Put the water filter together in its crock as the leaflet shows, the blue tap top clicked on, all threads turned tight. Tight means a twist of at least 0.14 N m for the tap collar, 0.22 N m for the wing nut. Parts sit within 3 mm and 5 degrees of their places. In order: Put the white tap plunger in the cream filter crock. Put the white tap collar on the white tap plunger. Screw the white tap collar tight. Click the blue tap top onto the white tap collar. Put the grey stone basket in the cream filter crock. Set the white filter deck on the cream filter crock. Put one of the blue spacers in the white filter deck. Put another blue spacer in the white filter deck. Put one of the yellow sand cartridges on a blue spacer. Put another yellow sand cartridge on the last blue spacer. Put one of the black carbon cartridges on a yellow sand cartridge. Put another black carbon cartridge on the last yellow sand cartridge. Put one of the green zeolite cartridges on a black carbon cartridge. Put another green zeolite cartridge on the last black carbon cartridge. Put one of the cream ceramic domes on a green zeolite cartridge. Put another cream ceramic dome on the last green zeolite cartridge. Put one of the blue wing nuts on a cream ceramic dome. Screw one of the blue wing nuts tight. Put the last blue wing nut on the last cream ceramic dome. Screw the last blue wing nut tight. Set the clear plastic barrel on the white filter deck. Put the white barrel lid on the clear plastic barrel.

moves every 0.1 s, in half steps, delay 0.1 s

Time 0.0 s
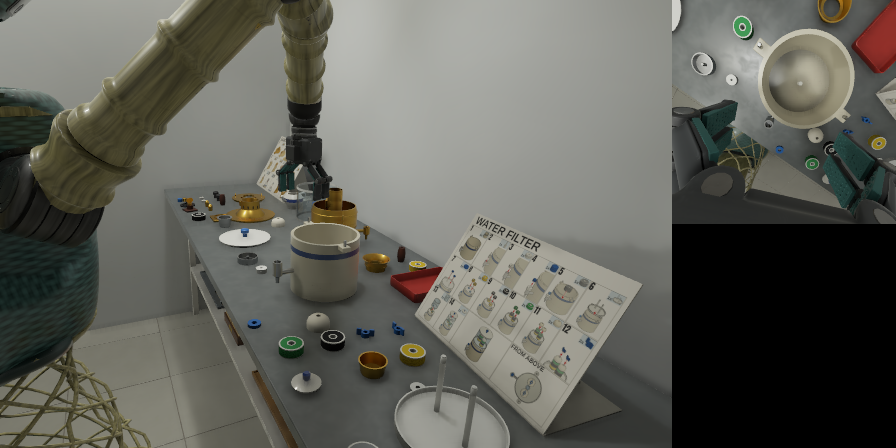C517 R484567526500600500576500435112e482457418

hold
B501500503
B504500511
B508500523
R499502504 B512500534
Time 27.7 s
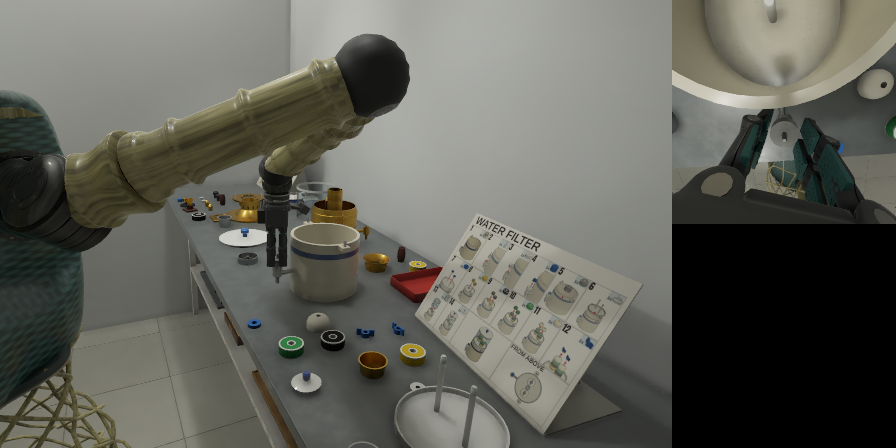C517 R468607517500600500529500404038e515495420

R498500499498398499500
R499500502500398500500e507514495
R499500502500396500500
R500500500500396500500e507516495
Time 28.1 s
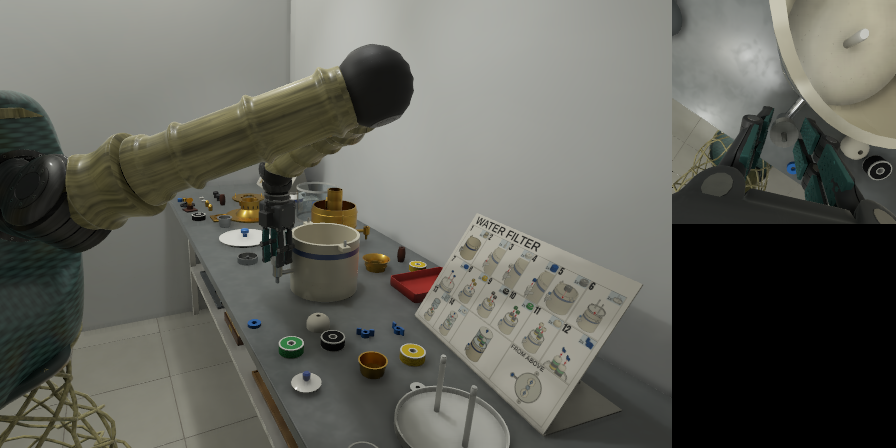C517 R468607517500600500588500452038e516498419

R500500500500396500500
R498500499500398500500e505516494
R497498500501398498500
R499500502501396498500e504516498
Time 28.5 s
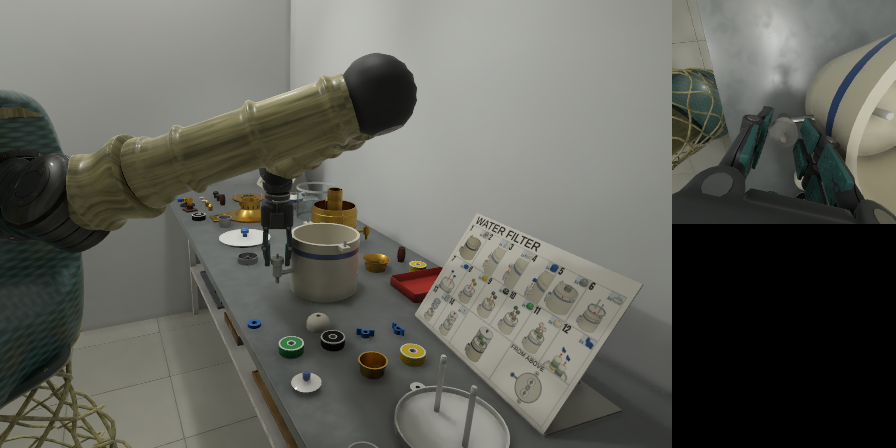C517 R468607517500600500596500527038e517502418

R499500502498396499500
R500500500498398499500e504512498
R500498500500396500500
R498498499500394500500e505514494
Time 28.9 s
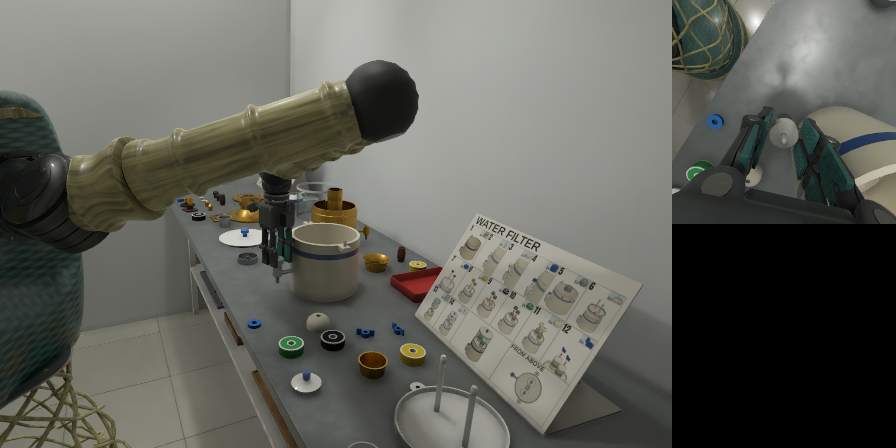C517 R468607517500600500540500592038e518504417

R500500500500396500500
R500502500500396500500
R499500502500398500500e503510497
R497498500500396500500
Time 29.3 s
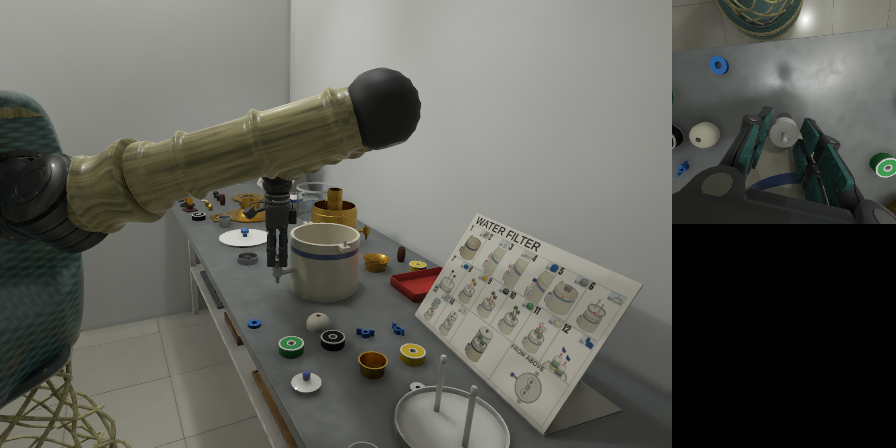C517 R468607517500600500473500596038e519506417

R498500499500396500500e504512495
R500500500500398500500
R500500500498396499500e503510503
R499498502500396497500
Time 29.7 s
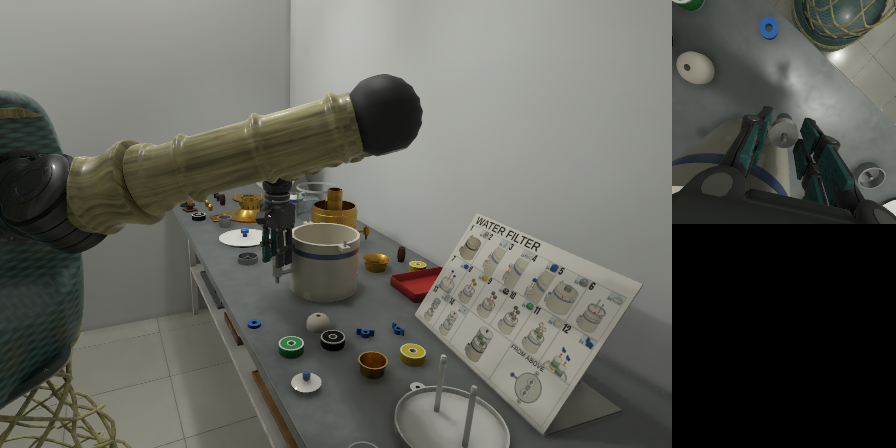C517 R468607517500600500409500541038e519508416

R497500500500396500500
R498500499500408500500e503512497
R500500500500422500500
R500500500500452500500
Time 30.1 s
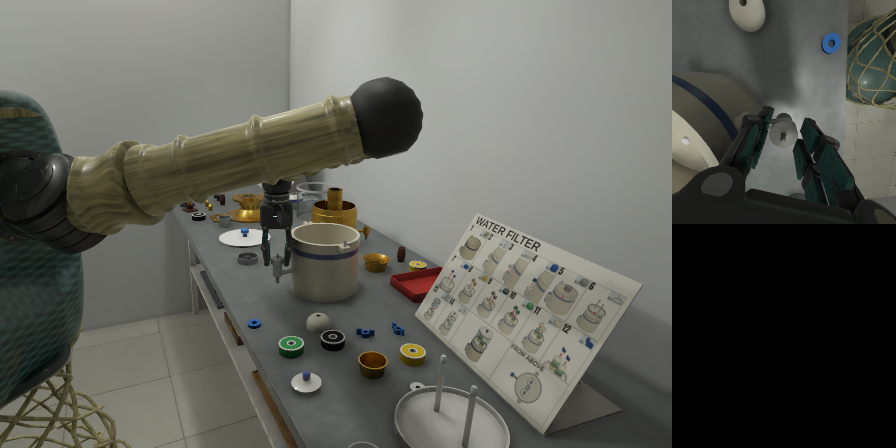C517 R468607517500600500402500480038e520510416

R499498502
hold
R499498502500500500462
R500500500
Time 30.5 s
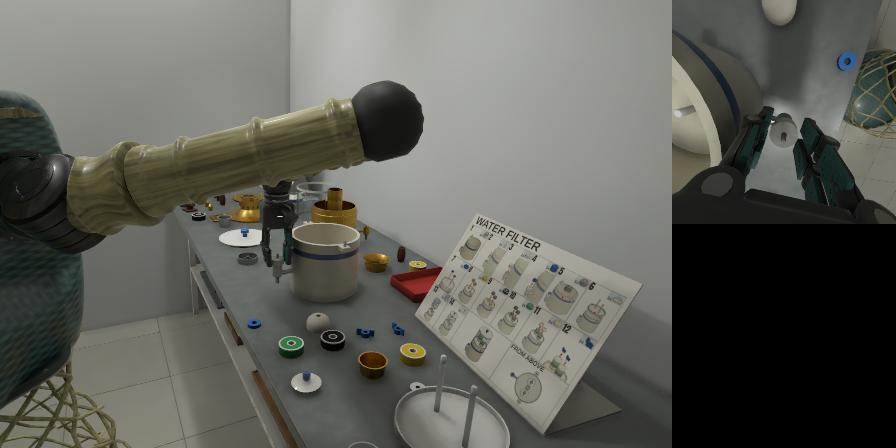C517 R468607517500600500406500466038e520510416

hold
hold
R500500500500502500500
R500502500500516500500
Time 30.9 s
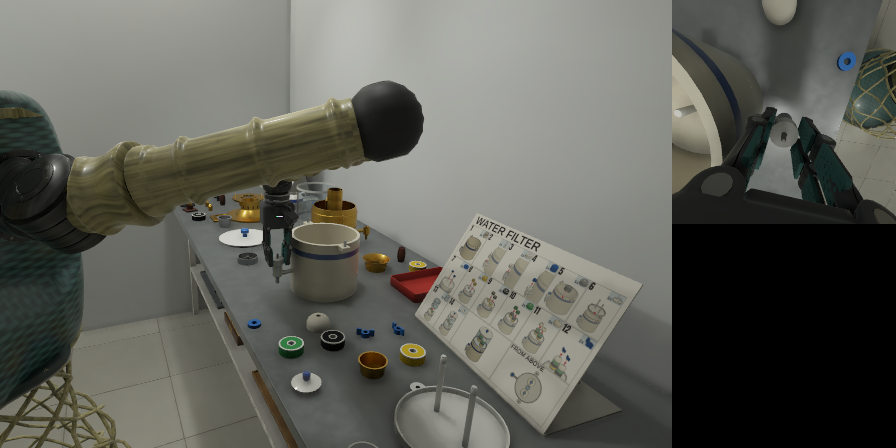C517 R468607517500600500406500466031e520510416

R500504500500534500500
R500506500500562500500e500500503
R500506500500588500500
R500506500500602500500e499496502
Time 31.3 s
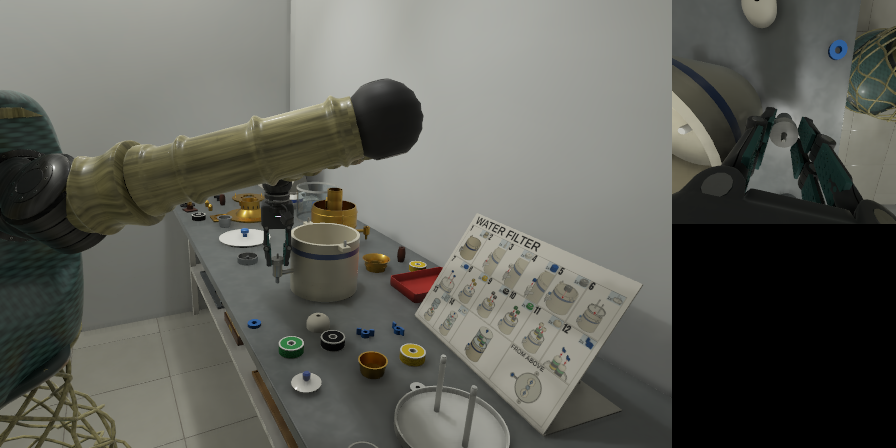C517 R468607517500600500400500500031e520509416

R500506500500606500500
R500504500500606500500e499496502
R500504500500606500500
R500504500500608500500e499494502
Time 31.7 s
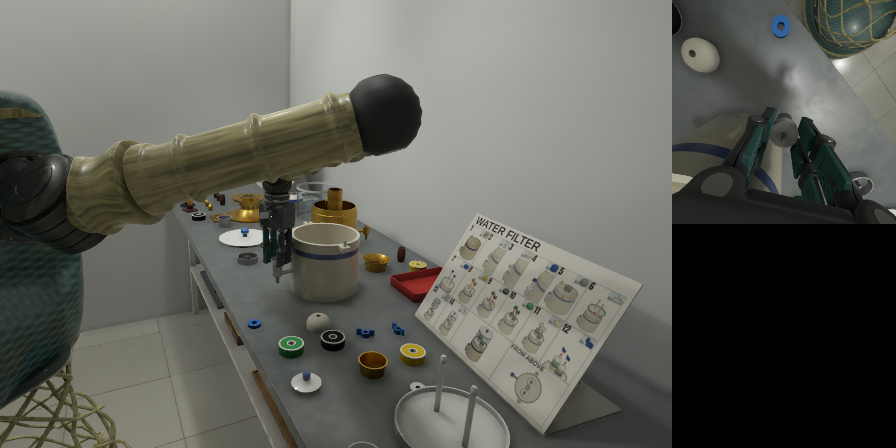C517 R468607517500600500429500570031e519507417

R500504500500606500500
R500504500500606500500e499494502
R500504500501606498500
R500504500501606498500e497492503
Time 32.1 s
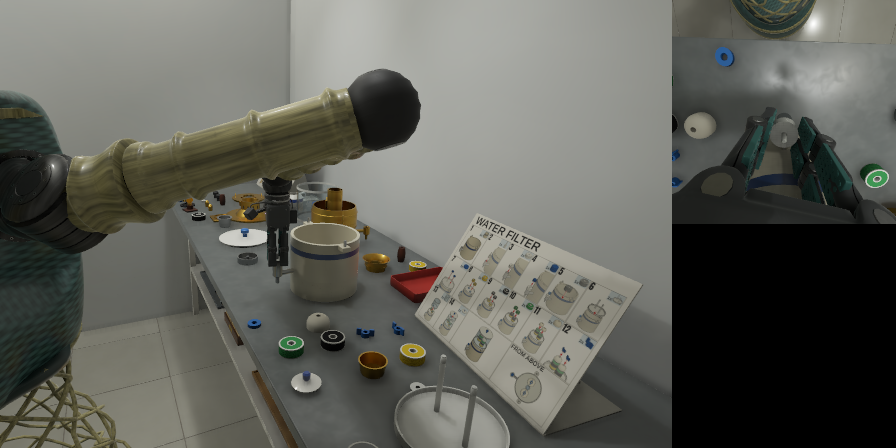C517 R468607517500600500500500600031e518505417

R499504502502606501500
R499504502502608501500e499494502
R500504500500606500500
R500504500501604498500e497492503
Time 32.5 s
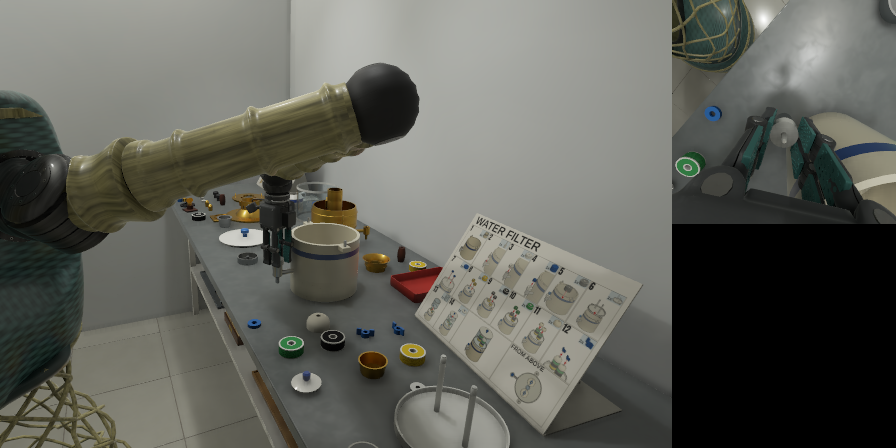C517 R468607517500600500577500564031e518503418

R499504502501606498500e491478508
R497504500500606500500e470428527
R499504502500608500500e463414532
R499504502500606500500
